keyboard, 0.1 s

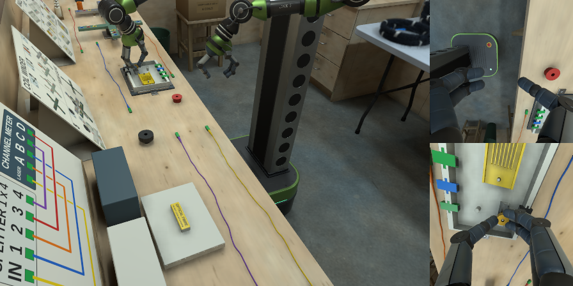R -297 614 1228, -1 100 0, -75 -1 -66, 8, tips 0 -13 144, 12 11 145, -12 13 146. L 30 564 1058, 0 100 0, -95 0 -30, 52, tips 0 35 132, 12 -34 133, -12 -34 133. Base. Camera 657, 2 64 77, 100 -4 0

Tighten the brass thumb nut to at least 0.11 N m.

R> e11 x8
